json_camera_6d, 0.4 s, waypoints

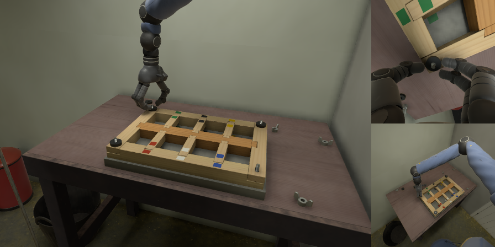R -138 -70 1057, -3 90 44, -72 28 -63, 33, tips 0 -30 159, 15 27 160, -15 24 160. Base. Camera 499, 3 -89 -45
{"arm": {"position": [-0.138, -0.070, 1.057], "rotation": [0.691, 0.339, -0.639, -0.722, 0.282, -0.632], "gripper": 0.033, "thumb": [0.000, -0.030, 0.159], "index": [0.015, 0.027, 0.160], "middle": [-0.015, 0.024, 0.160]}, "base": [0.000, 0.000, 0.000]}

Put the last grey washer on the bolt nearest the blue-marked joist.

{"arm": {"position": [-0.149, -0.118, 1.100], "rotation": [0.593, 0.385, -0.707, -0.804, 0.241, -0.543], "gripper": 0.047, "thumb": [0.000, -0.037, 0.159], "index": [0.015, 0.033, 0.160], "middle": [-0.015, 0.033, 0.160]}, "base": [0.000, 0.000, 0.000]}
